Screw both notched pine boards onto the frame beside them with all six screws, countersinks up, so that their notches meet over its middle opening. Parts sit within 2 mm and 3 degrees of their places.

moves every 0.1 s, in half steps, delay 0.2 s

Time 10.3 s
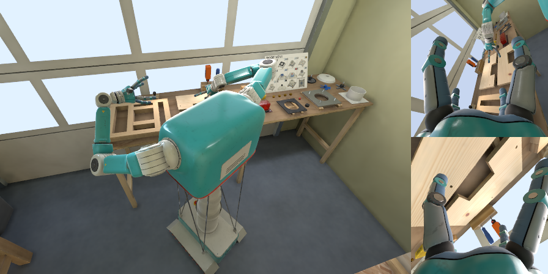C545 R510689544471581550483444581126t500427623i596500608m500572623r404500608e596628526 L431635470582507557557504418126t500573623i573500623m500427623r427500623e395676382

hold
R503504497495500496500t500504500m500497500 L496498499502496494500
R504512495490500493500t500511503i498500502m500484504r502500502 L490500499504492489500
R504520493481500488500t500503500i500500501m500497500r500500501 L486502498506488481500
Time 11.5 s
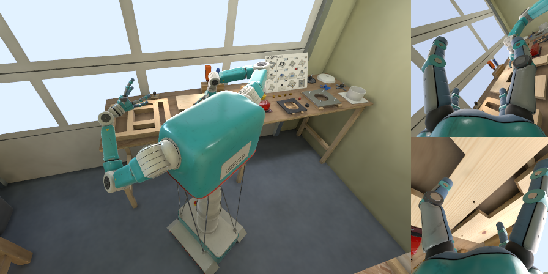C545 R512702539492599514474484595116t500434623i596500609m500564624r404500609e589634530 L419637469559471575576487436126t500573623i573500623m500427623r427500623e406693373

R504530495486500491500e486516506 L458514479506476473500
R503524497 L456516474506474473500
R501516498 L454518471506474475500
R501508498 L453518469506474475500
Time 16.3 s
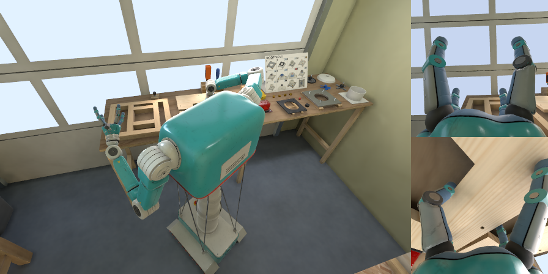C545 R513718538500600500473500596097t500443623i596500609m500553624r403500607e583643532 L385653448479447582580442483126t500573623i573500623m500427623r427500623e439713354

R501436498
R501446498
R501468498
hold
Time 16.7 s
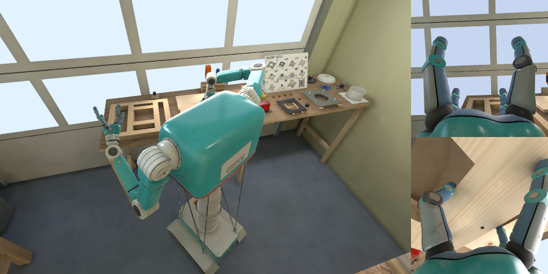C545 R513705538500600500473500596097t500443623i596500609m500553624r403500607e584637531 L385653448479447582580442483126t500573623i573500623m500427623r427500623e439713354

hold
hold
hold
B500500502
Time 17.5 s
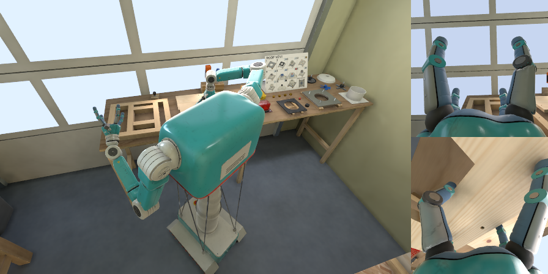C545 R512703538500600500472500596097t500443623i596500609m500553624r403500607e584635532 L384653447478447582580442484126t500573623i573500623m500427623r427500623e439713354

R499494497498500499500 B508502543
L499498497 B511504549
B512505555
R498494499 B513506558
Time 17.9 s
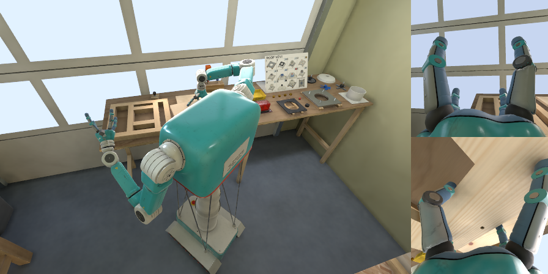C545 R494703540500600500461500592097t500443623i596500609m500553624r403500607e569636541 L378652434469447578582442493126t500573623i573500623m500427623r427500623e443713349

B514508559
R498494499 B515510558
B516511560
L501498498 B517513562
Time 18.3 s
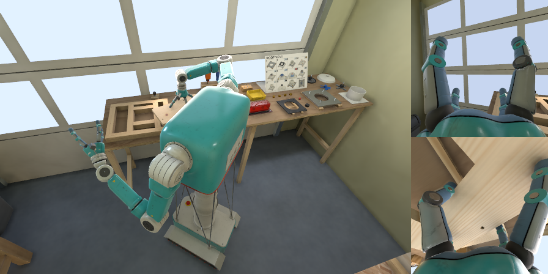C545 R461703538500600500443500582097t500443623i596500609m500553624r403500607e535636554 L371653410453447570581442511126t500573623i573500623m500427623r427500623e451713340

B517515561
B517517561
L501498498 B517519561
B516521560
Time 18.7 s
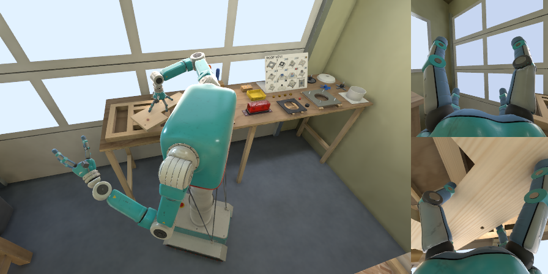C545 R425703527500600500425500566097t500443623i596500609m500553624r403500607e493636561 L368653381437447557576442530126t500573623i573500623m500427623r427500623e463713334

B516523558
B515526554
B514528550
B512530546
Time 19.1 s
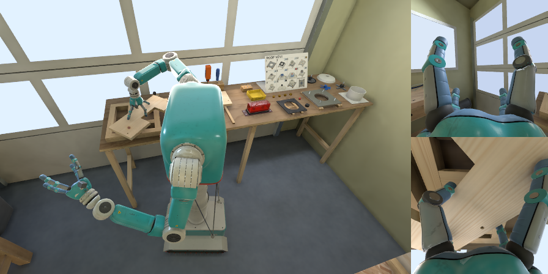C545 R392703509500600500411500546097t500443623i596500609m500553624r403500607e450636558 L370653354426447540567442547126t500573623i573500623m500427623r427500623e474713330

R503492499 B510532540
B509534532
B507536525
B505538519
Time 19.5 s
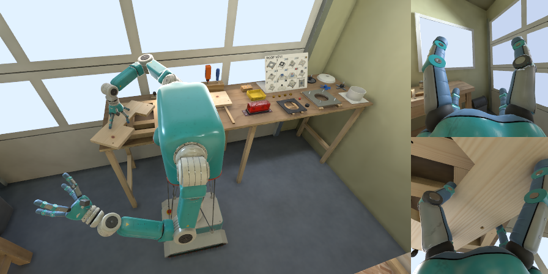C545 R368703489500600500404500528097t500443623i596500609m500553624r403500607e414636548 L377653333419447525556442559126t500573623i573500623m500427623r427500623e484713329

R502494501 L500496500 B503539511
R504494501 B502540502
R505494504 L503494503500500500500 B501541498
hold
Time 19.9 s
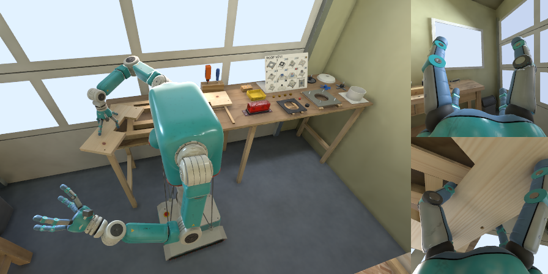C545 R357703478500600500402500519097t500443623i596500609m500553624r403500607e395636539 L381653323417447517551442564126t500573623i573500623m500427623r427500623e489713330

hold
hold
hold
hold
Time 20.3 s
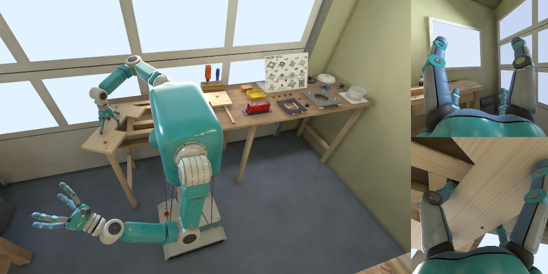C545 R359703480500600500402500521097t500443623i596500609m500553624r403500607e398636540 L380653325417447519552442563126t500573623i573500623m500427623r427500623e487713329

hold
hold
hold
L502498501
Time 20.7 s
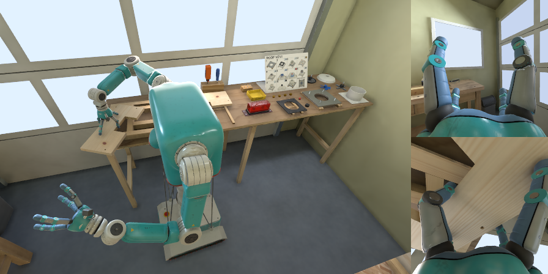C545 R358703478500600500402500519097t500443623i596500609m500553624r403500607e396636539 L381653323417447517551442564126t500573623i573500623m500427623r427500623e489713329

hold
R503494503 L501498498 B500500500
R507492517500508500500 L501498490503494499500
R515492532498516499500 L503498478504488499500
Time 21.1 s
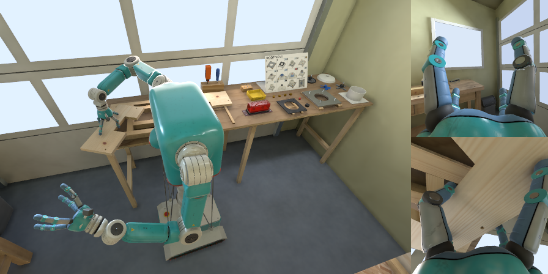C545 R358703478500600500402500519097t500443623i596500609m500553624r403500607e396636539 L381653323417447518551442564126t500573623i573500623m500427623r427500623e489713329

R522492559499526497500 L498498474509484499500
R527494575501532498500 L492502466511480497500
R531494581500534500500 L496500467509482499500
R532492579500534500500 L502498473507486498500
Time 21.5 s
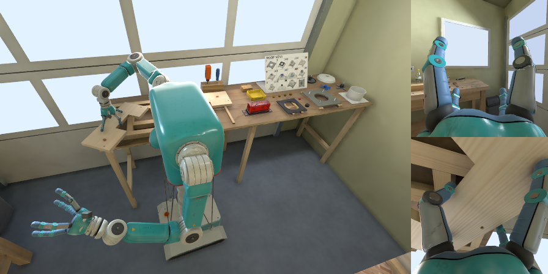C545 R361703487500600500406500533097t500443623i596500609m500553624r403500608e401632544 L380653318415448507543438566126t500573623i573500623m500427623r427500623e490713329

R528492580501534498500 L503498484504490499500
R526494579499534497500 L502500492
R527494582500536500500
R528494580500534500500
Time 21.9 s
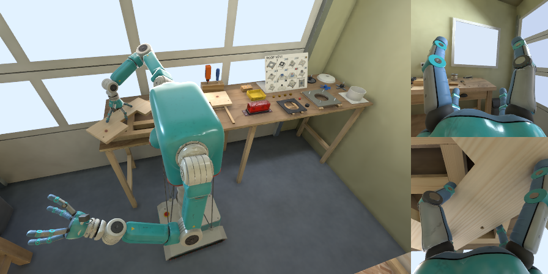C545 R367703505500600500417500556097t500443623i596500609m500553624r403500608e414622551 L380654313415448497537435566126t500573623i573500623m500427623r427500623e490712327

R528492580501534498500 L504496499
R528494580501534498500
R527494582500536500500
R527494582500536500500
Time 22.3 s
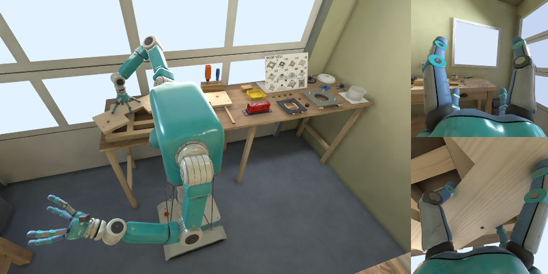C545 R373703523500600500435500576097t500443623i596500609m500553624r403500608e425611552 L380654313415448497537435566126t500573623i573500623m500427623r427500623e490713328

R529492582498534499500
R528494580498534499500
R527498575500532500500
R524504566500528500500
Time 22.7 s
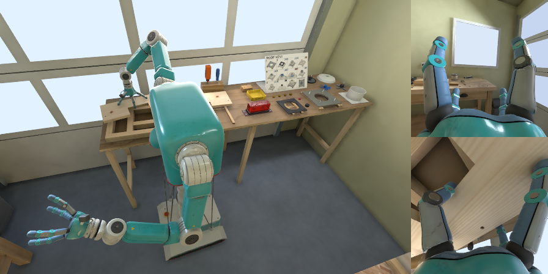C545 R379703541500600500457500591097t500443623i596500609m500553624r403500608e433603551 L380654313415448497537435566126t500573623i573500623m500427623r427500623e490713328

R517516545500520500500 L503498499
R509526524500512500500
R503528509
R501522503
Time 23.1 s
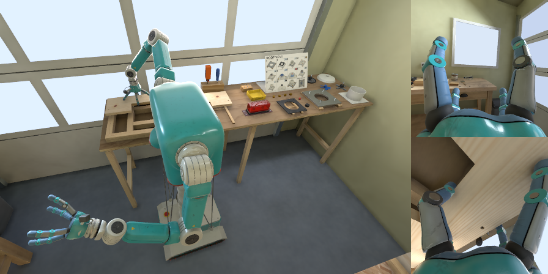C545 R383707553500600500475500597097t500443623i596500609m500553624r403500608e435601551 L380654313415448497537435566126t500573623i573500623m500427623r427500623e490713328

R503510499
hold
R503494499
hold
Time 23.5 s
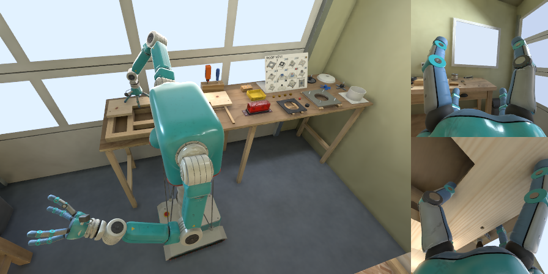C545 R383711554500600500476500597097t500443623i596500609m500553624r403500608e432604552 L380654313415448497537435566126t500573623i573500623m500427623r427500623e490713328

hold
hold
L502496501
L502494501
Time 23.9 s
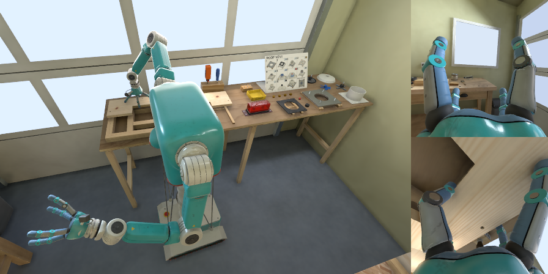C545 R384712554500600500476500597097t500443623i596500609m500553624r403500608e432604552 L380654313415448497537435566126t500573623i573500623m500427623r427500623e490713328

hold
L503496499
hold
L503498499
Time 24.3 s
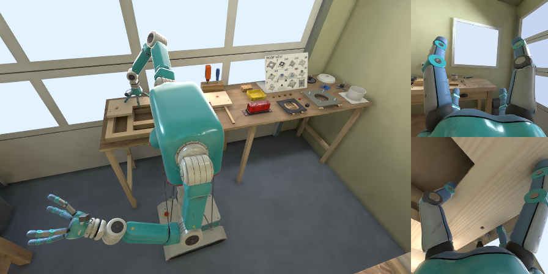C545 R384711554500600501476500597097t500443623i596500609m500553624r403500608e432604552 L380653313415448497537435566126t500573623i573500623m500427623r427500623e490712327

R501496498497500501500
R501500498t500537494i495500504m500450483
R501504498
R501510498
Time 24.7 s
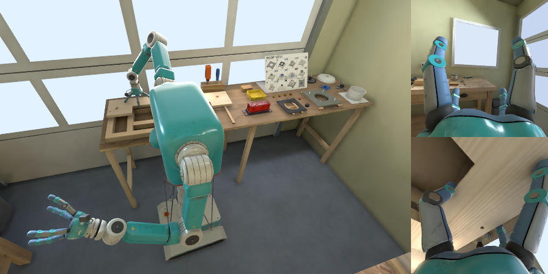C545 R383712554500600500476500597097t500443623i596500609m500553624r403500608e432604552 L380653313415448497537435566126t500573623i573500623m500427623r427500623e490712327

R501510498
R503506499
R502500501
hold
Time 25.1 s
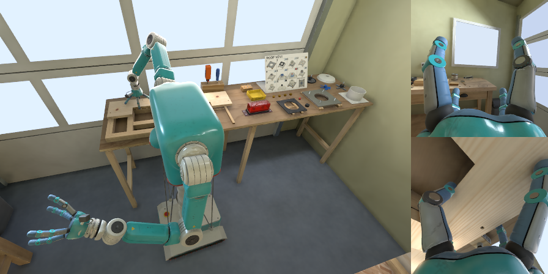C545 R383715553500600500476500597097t500443623i595500609m500554624r403500608e431606552 L380653313415448497537435566126t500573623i573500623m500427623r427500623e490712327

hold
hold
hold
R501496498
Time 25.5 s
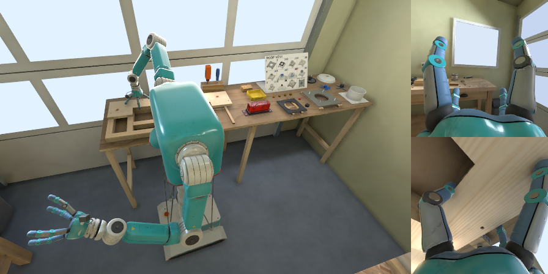C545 R383715554500600500476500597097t500443623i595500609m500554624r403500608e431606552 L380653313415448497537435566126t500573623i573500623m500427623r427500623e490712327

R501496496
hold
hold
hold
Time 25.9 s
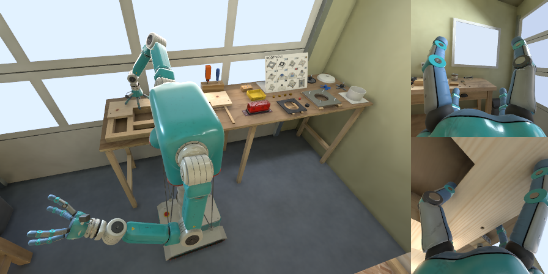C545 R383715553500600500476500597097t500443623i595500609m500554624r403500608e431606552 L380653313415448497537435566126t500573623i573500623m500427623r427500623e490712327

R501500498500500500500t500520500i497500502m500472497r503500502
Rt500501500i500500501m500500501r500500501
Rt500498500m500501500
Rt500497500m500502500
